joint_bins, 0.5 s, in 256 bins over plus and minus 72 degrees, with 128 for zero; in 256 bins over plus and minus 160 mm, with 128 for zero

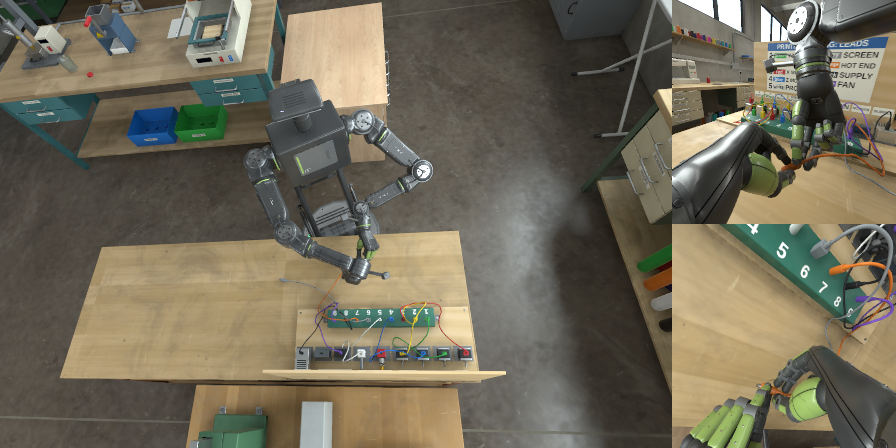R joints 80 2 -87 47 88 -104 80, 488 -16 89, -73 24 -64, 45 -54 -71, 6, tips 15 36 124, 24 57 126, 6 57 125, -10 40 66, -21 39 59. L joints 50 34 -91 117 -23 -69 135, 478 8 79, 49 -58 -65, -87 -36 -33, 0, tips 15 -36 124, 17 -56 125, 7 -45 63, -10 -43 56, -22 -42 51. Torso joints 471. Base. Camera 993 -81 1492, -46 4 -89, 36 92 -15

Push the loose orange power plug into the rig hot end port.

128 128 128 128 128 128 128 1 129 134 127 128 123 127 128 124 127 128 128 126 128 128 126 128 128 128 128 128 128 128 0 128 128 128 128 128 128 128 128 128 128 128 128 128 128 128 128 128 128 128
